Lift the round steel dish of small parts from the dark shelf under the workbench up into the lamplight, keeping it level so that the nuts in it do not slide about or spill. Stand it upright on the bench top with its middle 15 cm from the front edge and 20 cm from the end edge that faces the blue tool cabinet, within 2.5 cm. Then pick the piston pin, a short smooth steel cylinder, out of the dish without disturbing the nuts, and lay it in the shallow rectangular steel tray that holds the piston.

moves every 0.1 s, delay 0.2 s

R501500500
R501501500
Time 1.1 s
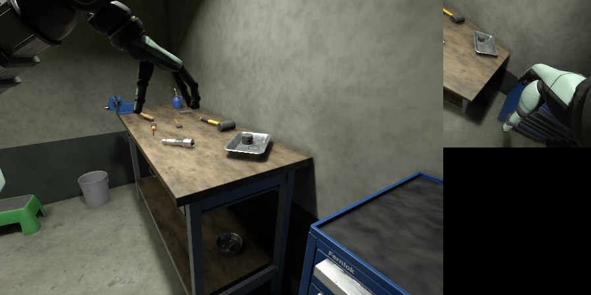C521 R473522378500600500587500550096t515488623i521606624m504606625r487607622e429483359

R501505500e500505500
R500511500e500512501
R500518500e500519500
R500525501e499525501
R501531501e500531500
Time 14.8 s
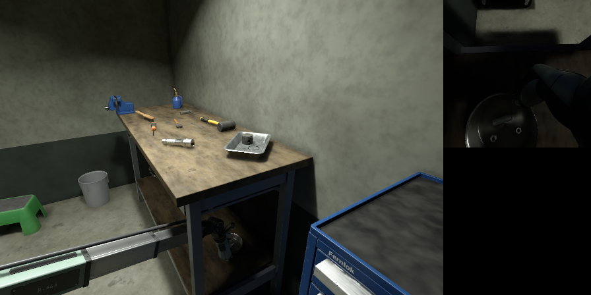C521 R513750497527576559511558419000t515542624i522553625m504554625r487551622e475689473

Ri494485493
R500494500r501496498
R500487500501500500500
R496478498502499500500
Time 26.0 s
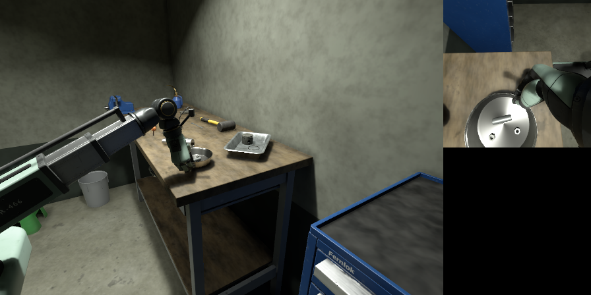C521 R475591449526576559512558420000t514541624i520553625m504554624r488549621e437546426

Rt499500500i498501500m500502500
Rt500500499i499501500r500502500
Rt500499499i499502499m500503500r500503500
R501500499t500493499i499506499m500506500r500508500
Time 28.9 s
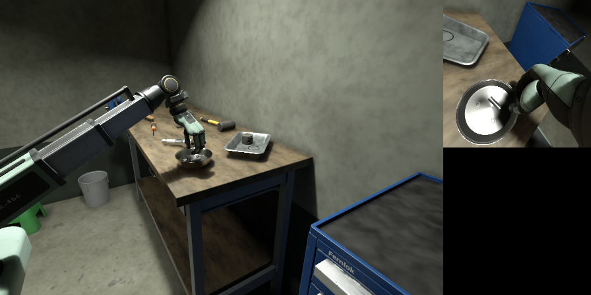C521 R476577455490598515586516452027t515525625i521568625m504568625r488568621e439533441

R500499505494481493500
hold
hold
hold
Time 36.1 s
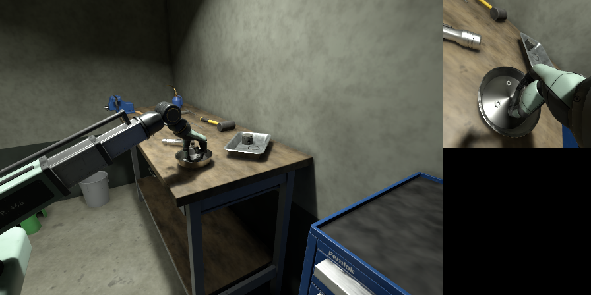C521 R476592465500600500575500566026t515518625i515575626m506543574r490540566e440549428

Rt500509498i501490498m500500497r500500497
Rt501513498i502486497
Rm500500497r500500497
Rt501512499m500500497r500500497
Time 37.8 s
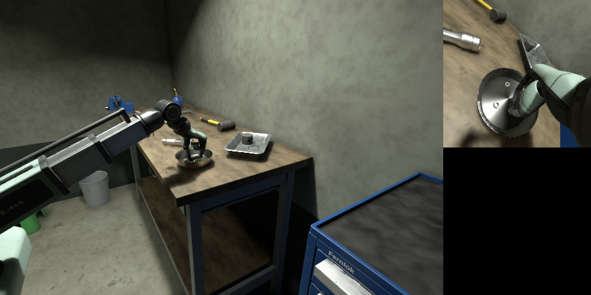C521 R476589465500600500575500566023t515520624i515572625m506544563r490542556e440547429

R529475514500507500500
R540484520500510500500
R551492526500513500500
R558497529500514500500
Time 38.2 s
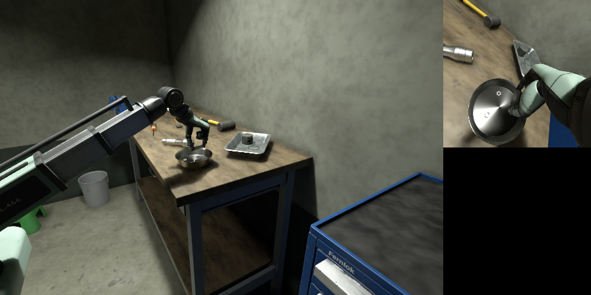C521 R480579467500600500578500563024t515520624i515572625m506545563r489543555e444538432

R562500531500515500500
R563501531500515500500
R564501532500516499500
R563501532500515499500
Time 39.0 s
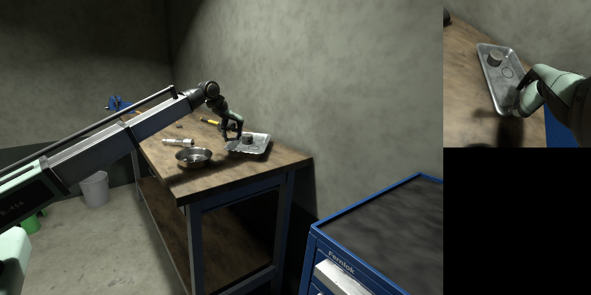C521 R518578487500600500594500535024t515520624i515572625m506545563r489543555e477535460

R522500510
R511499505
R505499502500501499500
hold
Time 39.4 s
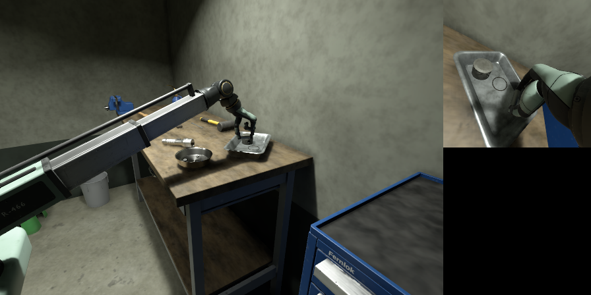C521 R529578492499600500597501526024t515520624i515572625m506545563r489543555e485535466

hold
hold
R500506499
R499515499
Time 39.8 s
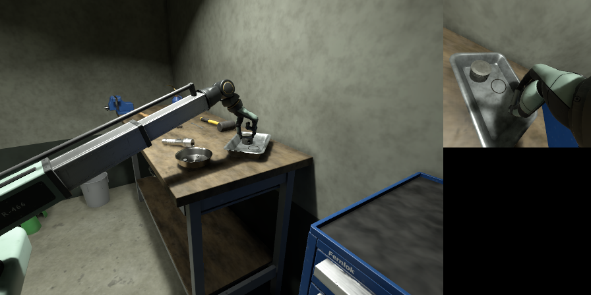C521 R530578493500600500597500525024t515520624i515572625m506545563r489543555e486535467

R499527499
R499535500
R500535500
R500529500
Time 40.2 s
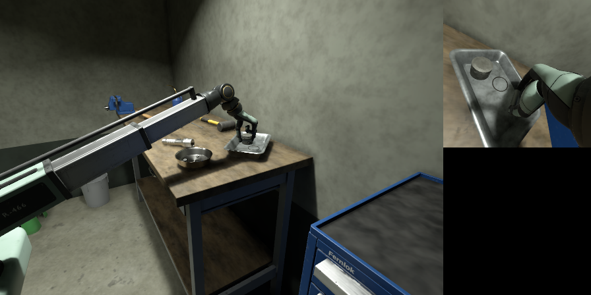C521 R529583493500600500597500525024t515520624i515572625m506545563r489543555e485538466

R500521499
R500516499
hold
R500505500
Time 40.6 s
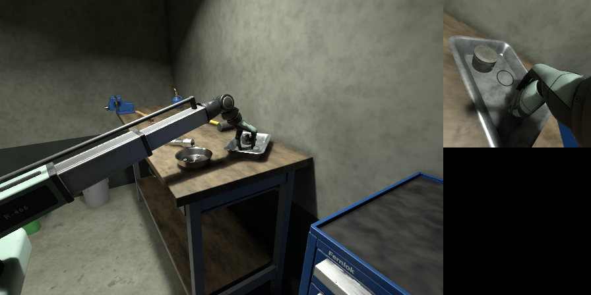C521 R529592493500600500597500526024t515520624i515572625m506545563r489543555e485547466

Rt502512498
R500500500
hold
hold
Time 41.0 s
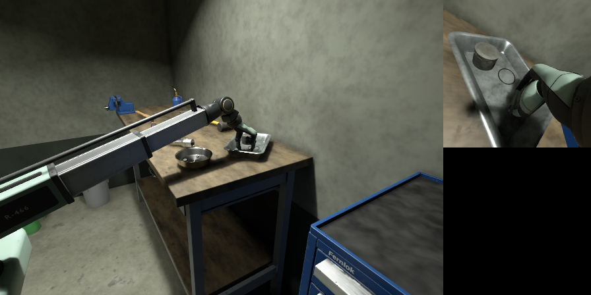C521 R529594493500600500597500526024t516520624i515572625m506545563r489543555e485549466

Rt500506499i500494499
Rt499500500i500500501
Rt500499500i500501500
hold
Rt500499500i500500499
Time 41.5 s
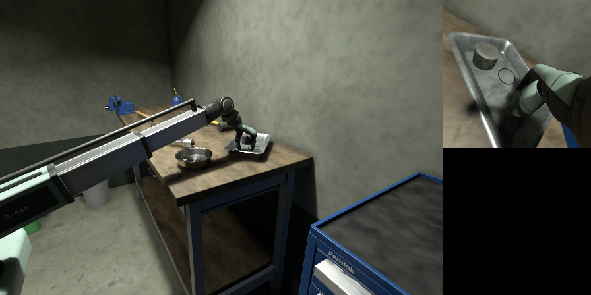C521 R529594493500600500597500526025t516519624i515573625m506545563r489543555e485549466

Rt500499500i500501500
Rt500495500i500505500m500500501r500500501
Rt500493500i500508500m500499505r500498505
Rt499495500i500506500m500498507r501497506
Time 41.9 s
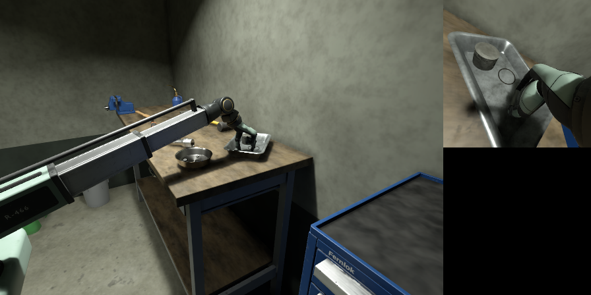C521 R529594493500600500597500526027t516517624i515575625m506545563r489543555e485549466

Ri500503500m500498508r501498507
Rm500500506r500499506
Rr500500504
R500495499t500501500m500501502
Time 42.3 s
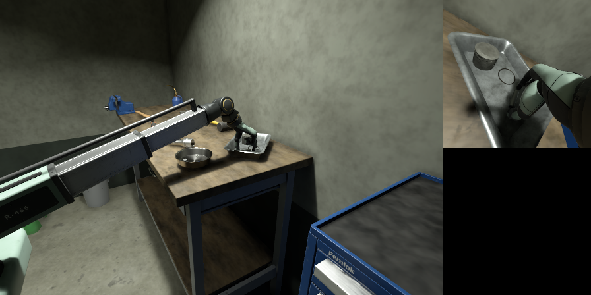C521 R529594493500600500597500526036t515512624i515582625m506543570r490540561e485549466

R500488499
R500475499m500500501r500500501
R499460498
R494447495
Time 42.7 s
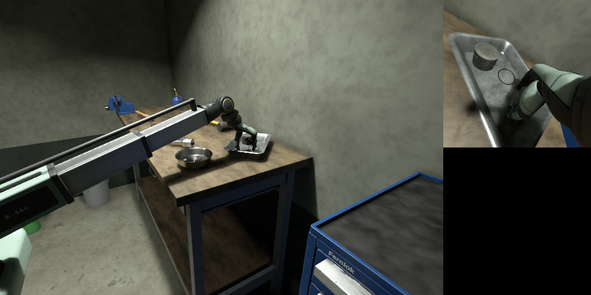C521 R529593493500600500597500526036t515512624i515582625m506544574r490540565e485548466

R486439489
R477438482
R469443475
R468452474
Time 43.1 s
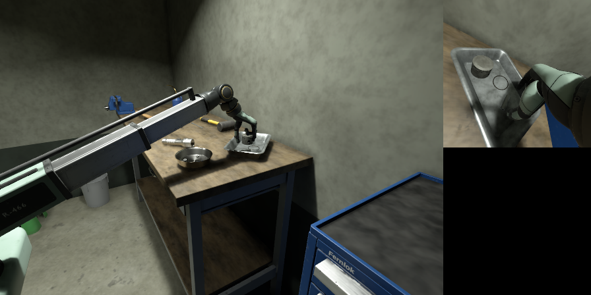C521 R528580492500600500597500525035t515512624i515582625m506544574r490540566e484536465

R471463477
R479475483
hold
hold
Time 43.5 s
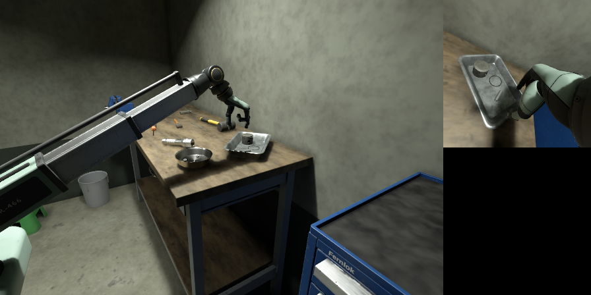C521 R518564484501600500597499525035t515512624i515582625m506544574r490540566e475523458

hold
hold
hold
hold
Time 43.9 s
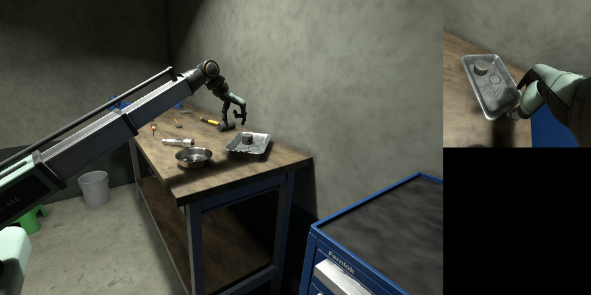C521 R515561482500600500597500525035t515512624i515582625m506544574r490540566e472520456

hold
hold
hold
hold
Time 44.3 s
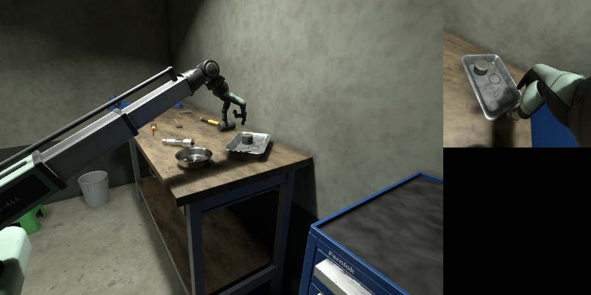C521 R515561482500600500597500525035t515512624i515582625m506544574r490540566e472520456

hold
hold
hold
hold
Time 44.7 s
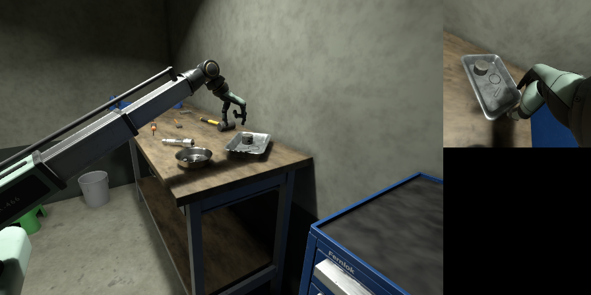C521 R515561482500600500597500525035t515512624i515582625m506544574r490540566e472520456

done
